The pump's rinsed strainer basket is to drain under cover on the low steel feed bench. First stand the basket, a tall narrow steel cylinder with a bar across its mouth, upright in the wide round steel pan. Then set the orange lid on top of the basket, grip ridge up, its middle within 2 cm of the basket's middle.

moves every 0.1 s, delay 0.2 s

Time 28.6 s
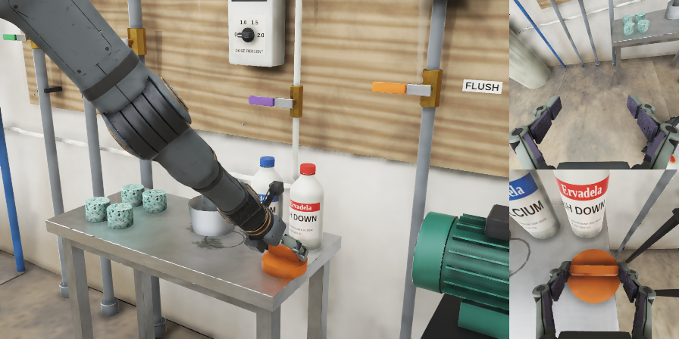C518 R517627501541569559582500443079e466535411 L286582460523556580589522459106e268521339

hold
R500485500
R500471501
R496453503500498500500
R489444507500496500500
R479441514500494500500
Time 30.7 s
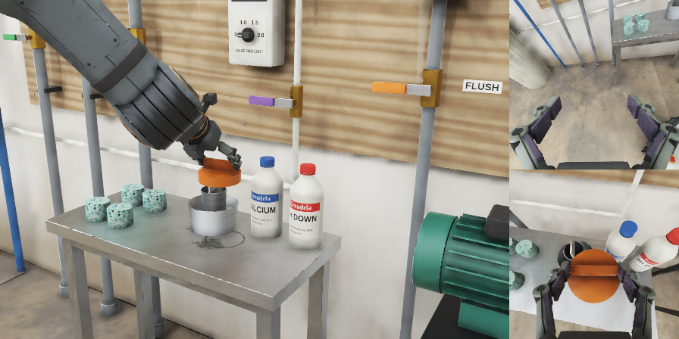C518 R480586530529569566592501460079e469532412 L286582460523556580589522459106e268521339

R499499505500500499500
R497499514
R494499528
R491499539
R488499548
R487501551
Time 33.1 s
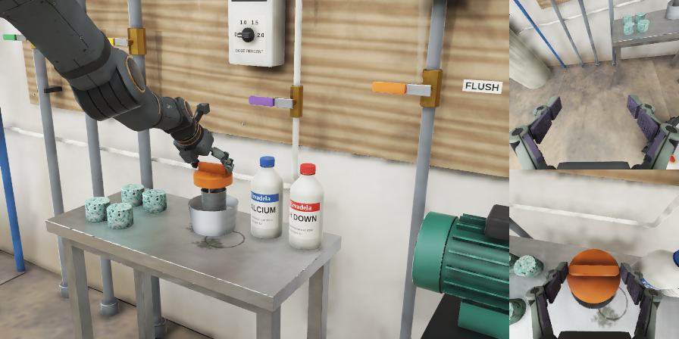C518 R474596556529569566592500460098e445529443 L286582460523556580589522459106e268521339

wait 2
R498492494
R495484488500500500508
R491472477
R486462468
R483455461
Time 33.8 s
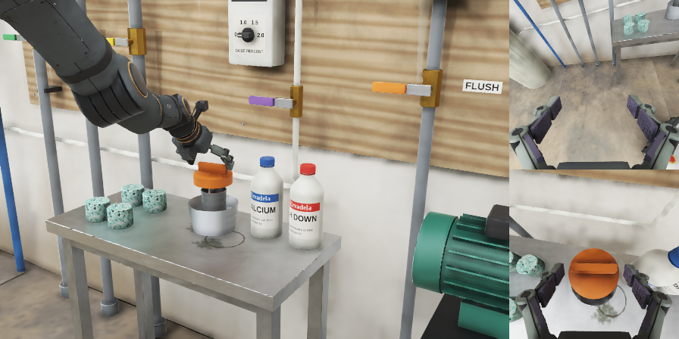C518 R472592553529569566591500460103e448533437 L286582460523556580589522459106e268521339

R482454460
R485462467
R489472476
R494484487
R497492494
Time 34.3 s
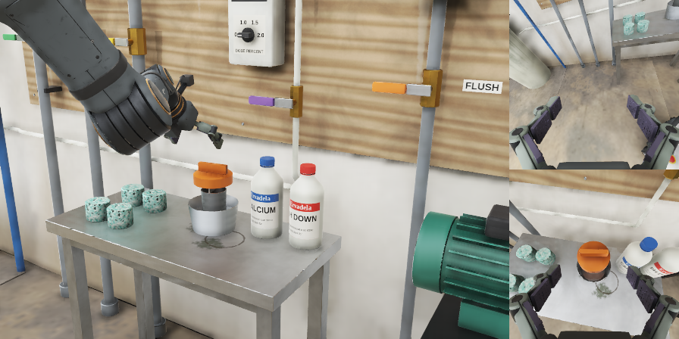C518 R466575538529569566592500460106e459536420 L286582460523556580589522459106e268521339

hold
hold
hold
hold
hold
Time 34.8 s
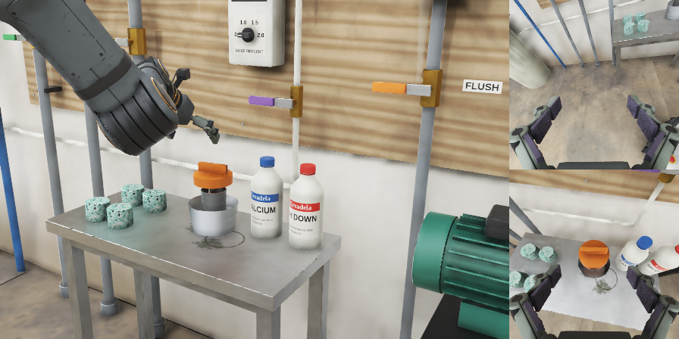C518 R465574537529569566592500460106e460536419 L286582460523556580589522459106e268521339

R501499499
hold
hold
hold
hold
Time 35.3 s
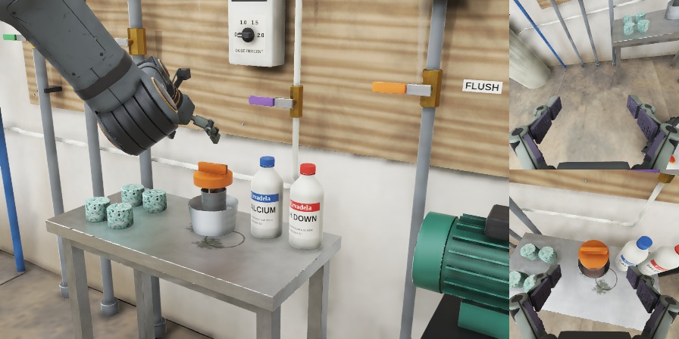C518 R466573537529569566592500460106e461536419 L286582460523556580589522459106e268521339

done
